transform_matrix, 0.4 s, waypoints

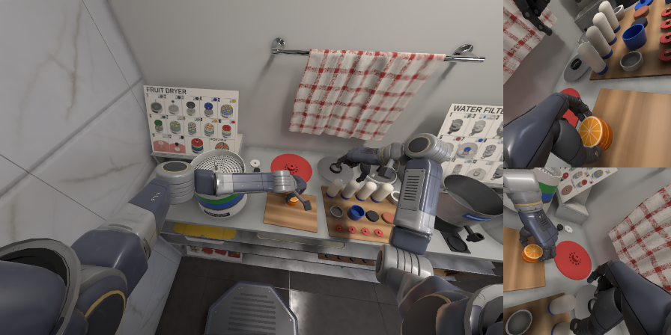R 541 -320 993, 6 -4 -100, 72 70 2, 47, tips 15 4 124, 15 89 126, 6 43 74, -10 40 66, -22 39 59. L 508 -140 852, 6 4 -100, -70 72 -2, 51, tips 15 -13 124, 24 -78 125, 6 -79 125, -10 -40 61, -21 -40 55. Base. Head 5 50. Camera 111 5 1501, 64 6 -77, 9 -100 0
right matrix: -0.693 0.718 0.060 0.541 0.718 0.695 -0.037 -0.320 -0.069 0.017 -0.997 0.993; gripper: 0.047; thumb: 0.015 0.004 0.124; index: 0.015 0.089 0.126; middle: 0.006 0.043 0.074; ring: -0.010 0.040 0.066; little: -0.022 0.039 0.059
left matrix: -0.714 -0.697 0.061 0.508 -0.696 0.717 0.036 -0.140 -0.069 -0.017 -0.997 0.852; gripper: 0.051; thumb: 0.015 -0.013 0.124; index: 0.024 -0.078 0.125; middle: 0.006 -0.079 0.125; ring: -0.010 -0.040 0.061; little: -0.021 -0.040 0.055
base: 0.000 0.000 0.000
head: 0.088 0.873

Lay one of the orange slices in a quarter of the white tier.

right matrix: -0.693 0.718 0.060 0.541 0.718 0.695 -0.039 -0.320 -0.070 0.016 -0.997 0.993
left matrix: -0.714 -0.697 0.061 0.508 -0.696 0.717 0.036 -0.140 -0.069 -0.017 -0.997 0.888; gripper: 0.036; thumb: 0.015 -0.019 0.123; index: 0.023 -0.073 0.125; middle: 0.006 -0.076 0.124; ring: -0.010 -0.040 0.058; little: -0.021 -0.041 0.053
head: 0.090 0.870
